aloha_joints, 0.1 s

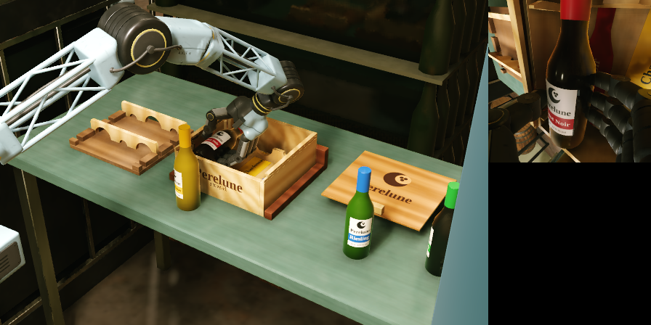R joints 24 63 3 61 30 80 57, 834 -157 976, -11 63 -77, -5 -78 -63, 56, tips 0 -41 175, 30 39 178, 0 39 178, -30 39 178. Torso joints 585. Base. Camera -517 -1005 1943, 73 42 -54, 49 -87 0
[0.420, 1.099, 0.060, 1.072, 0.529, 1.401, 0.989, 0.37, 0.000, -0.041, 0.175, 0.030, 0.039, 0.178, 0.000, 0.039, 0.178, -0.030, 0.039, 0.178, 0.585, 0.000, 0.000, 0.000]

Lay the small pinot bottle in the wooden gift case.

[0.419, 1.120, 0.061, 1.074, 0.530, 1.377, 0.977, 0.27, 0.000, -0.019, 0.170, 0.030, 0.026, 0.175, 0.000, 0.026, 0.175, -0.030, 0.027, 0.176, 0.586, 0.000, 0.000, 0.000]
